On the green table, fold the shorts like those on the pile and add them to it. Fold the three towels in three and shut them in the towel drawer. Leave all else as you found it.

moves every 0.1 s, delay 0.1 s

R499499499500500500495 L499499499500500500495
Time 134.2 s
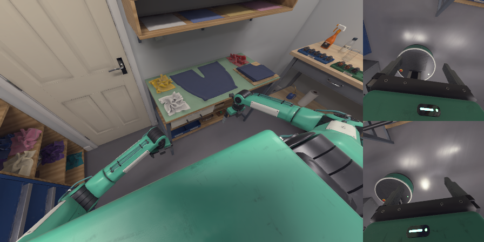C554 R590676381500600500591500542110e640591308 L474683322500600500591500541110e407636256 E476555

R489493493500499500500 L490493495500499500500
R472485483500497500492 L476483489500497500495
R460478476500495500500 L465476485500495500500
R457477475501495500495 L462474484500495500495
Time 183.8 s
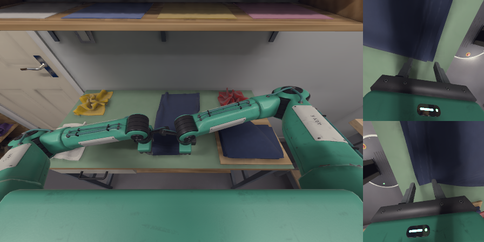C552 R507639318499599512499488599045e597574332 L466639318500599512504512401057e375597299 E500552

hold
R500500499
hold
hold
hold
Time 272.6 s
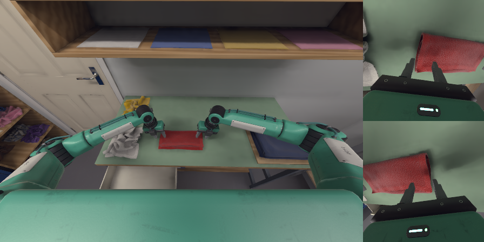C552 R533663348478597500597522500049e628595306 L471663349522598499598478499047e382610296 E500552

hold
hold
hold
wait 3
R500512501 L503512500
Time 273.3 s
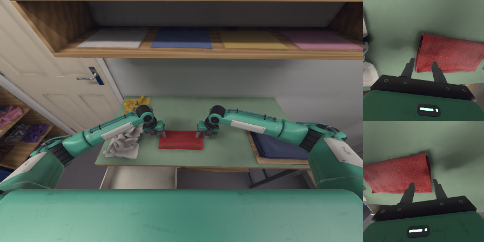C552 R533663348478597500597522500049e627595306 L471663349522598499598478499047e382610296 E500552

R500523502 L505523502
R500523501 L504522501
R500514500 L502514501
R500510499 L500510499
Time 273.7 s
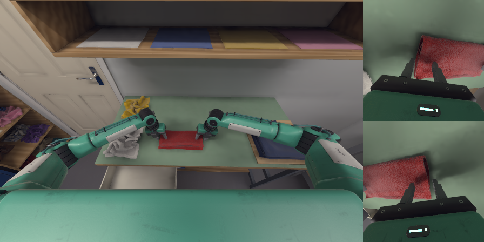C552 R533671349478597500597522500049e626598305 L472671350522598499598478499047e384613295 E500552

R499509499500500500493 L500509498500500500495
R499505499 L501505499
R497502499500500501490 L503503499500500499490
R497501500500500502500 L503503499500500498490
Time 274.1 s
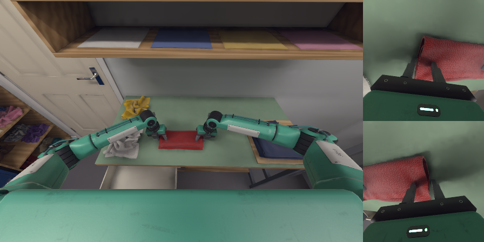C552 R533674349478597500597522500036e625600305 L473673350522598499598478499035e385614295 E500552

R497501500500500502490 L503502499500500498494
R497501500 L503502499e501499502
R497500499500500501496 L503502499500500499493
R497500499 L503502499
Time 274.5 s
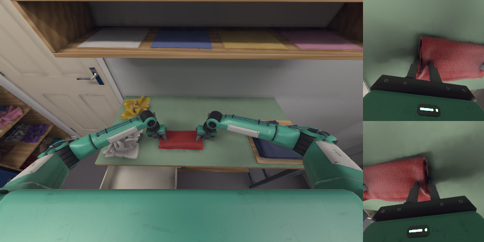C552 R532674349476597500597524500023e625601305 L474673350524597499597476499023e385614295 E500552

R497500499500501501493 L502502499500500499493
R496500500500501502500 L503502499
R497501499500500501493 L502502499500500499494
R497501499500500501500 L503503499500500499500
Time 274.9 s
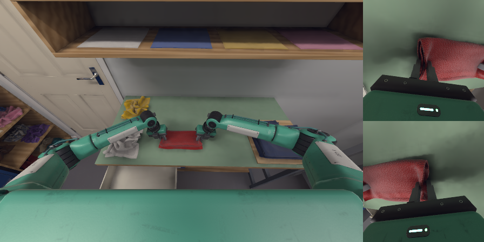C552 R530674349473596500596527499014e625601305 L475673350526597499597474499014e385614295 E500552

R498501499500500501493 L502503499500500499493
R497501499500500501493 L503503499500500499493
R497502499500500501494 L503503499500500499495
R497502499500500501495 L504503499500500499495
